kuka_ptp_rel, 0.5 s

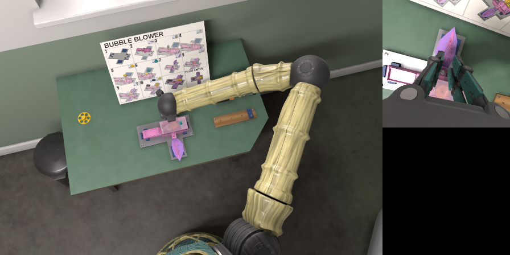R joints 121 58 39 123 73 60 89, 659 -343 810, 26 -11 -96, -40 -92 0, 20. Torso joints 579. Base. Camera 155 -78 2141, 28 -21 -94, -61 -79 0

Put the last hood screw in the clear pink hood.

PTP_REL {A1 9.95, A2 10.58, A3 -2.77, A4 4.13, A5 4.22, A6 10.80, A7 5.37}
GRIP(55.1)
